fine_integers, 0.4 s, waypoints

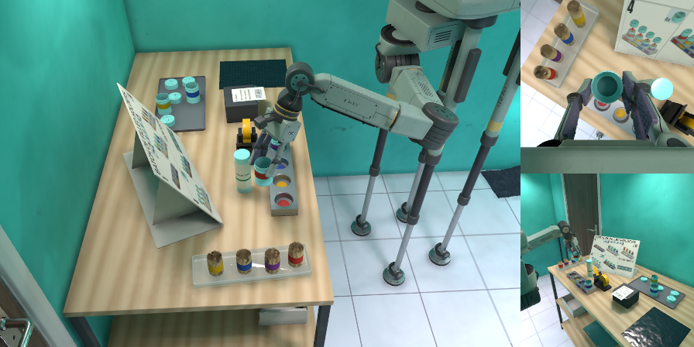R 756 216 185, 42 11 -90, 25 -97 0, 48. Base. Camera 1075 1052 1031, -25 -67 -70, -93 36 -2
75563,21606,18498,-29840,-3736,-6863,4777,0,0,0

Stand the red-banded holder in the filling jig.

75547,21615,13344,-29835,-3738,-6857,3891,-12,0,0
